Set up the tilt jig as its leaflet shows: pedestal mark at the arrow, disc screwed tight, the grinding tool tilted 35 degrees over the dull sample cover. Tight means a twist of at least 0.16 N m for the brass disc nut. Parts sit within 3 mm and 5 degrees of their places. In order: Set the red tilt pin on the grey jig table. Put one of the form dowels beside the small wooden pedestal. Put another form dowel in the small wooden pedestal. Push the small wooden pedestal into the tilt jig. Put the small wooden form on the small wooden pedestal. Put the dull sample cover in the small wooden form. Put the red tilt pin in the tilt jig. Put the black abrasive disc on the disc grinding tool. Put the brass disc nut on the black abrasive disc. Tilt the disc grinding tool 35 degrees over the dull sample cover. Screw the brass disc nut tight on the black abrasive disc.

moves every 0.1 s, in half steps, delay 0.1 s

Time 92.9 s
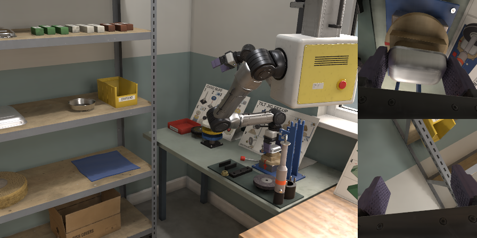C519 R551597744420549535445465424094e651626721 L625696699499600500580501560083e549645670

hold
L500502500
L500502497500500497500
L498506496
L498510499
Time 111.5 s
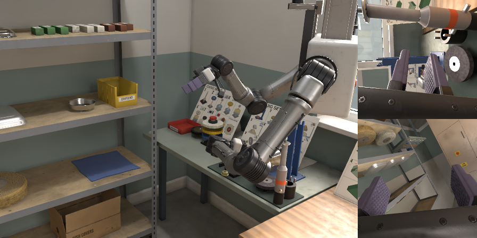C519 R509597624421549463521465409094e593626684 L586668619597526501474597502026e565642542

hold
L498516500502490496500
L496534498501480492500
L498556498501470490500
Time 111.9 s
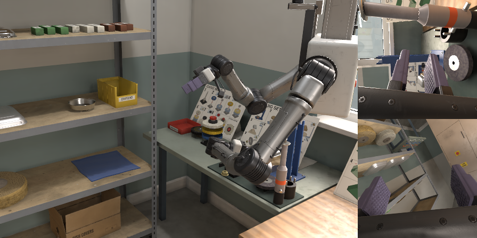C519 R509597624421549463521465409094e593626684 L586671619597523508477597501026e567643541

L502570500503466488500
L506586504505466488500
L509594507505466488500
L513600515503464488500
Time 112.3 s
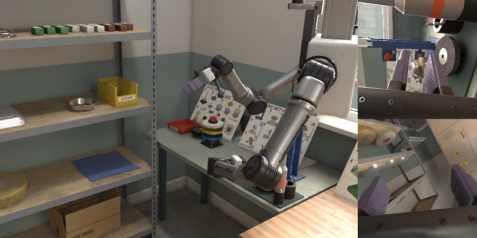C519 R510597624421549463521465409094e593626684 L586689620594513532486599499026e577648539

L514600523503464486500
L515594535503468486500
L513582547503470488500
L509560547501476492500
